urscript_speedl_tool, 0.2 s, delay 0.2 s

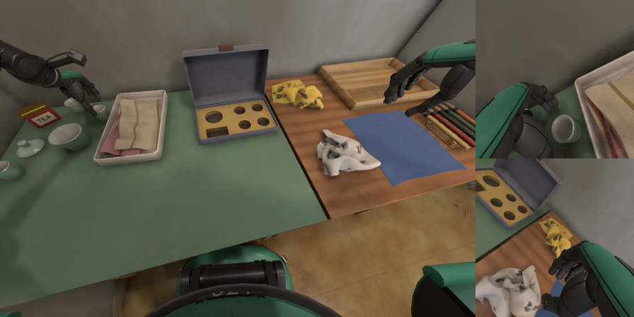R 349 215 275, 0 100 0, -43 0 90, 30, tips 15 24 124, 21 69 126, 4 70 125, -13 70 121, -28 72 109. L -476 359 438, 0 100 0, 37 0 -93, 69, tips 15 -5 124, 24 -89 125, 6 -89 125, -10 -40 66, -21 -39 60. Base. Head -4 44. Camera 422, 1 85 53, 100 -2 0

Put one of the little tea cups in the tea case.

speedl(in_tool([0.000, 0.000, 0.000, 0.00, 0.00, 0.00]), a=5) # right
rq_move(174) # right
set_thumb([0.000, 0.000, 0.000]) # right
set_index([0.000, 0.000, 0.000]) # right
set_middle([0.000, 0.000, 0.000]) # right
set_ring([0.000, 0.000, 0.000]) # right
set_little([0.000, 0.000, 0.000]) # right
speedl(in_tool([0.002, 0.001, 0.034, 0.00, 0.00, 0.00]), a=5) # left
rq_move(72) # left
set_thumb([0.000, 0.000, 0.000]) # left
set_index([0.000, 0.000, 0.000]) # left
set_middle([0.000, 0.000, 0.000]) # left
set_ring([0.000, 0.000, 0.000]) # left
set_little([0.000, 0.000, 0.000]) # left
set_base([0.000, 0.000, 0.00])
set_head([0.00, 0.00])
